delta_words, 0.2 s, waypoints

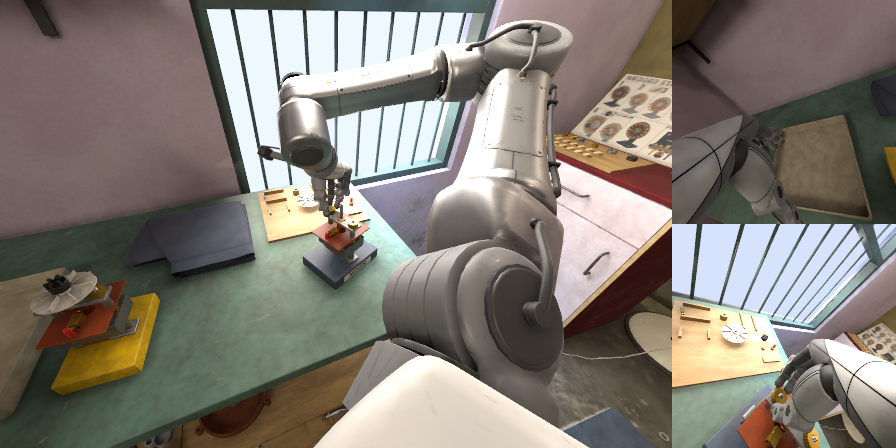R -14 340 492, 1 100 1, 43 -2 90, 22, tips 16 32 134, 26 70 135, 7 70 136, -11 44 62. L -599 221 117, 0 100 0, 81 0 -59, 104, tips 9 10 133, 25 -112 135, 6 -113 135, -11 -113 131. Base. Head -54 38. Camera 497, 0 62 78, 100 0 0

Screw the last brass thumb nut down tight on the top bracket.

R right 1 away 1 ccw 24 open 1t500500500i500499500m500500500r500500501 L right 0 tipaway 0
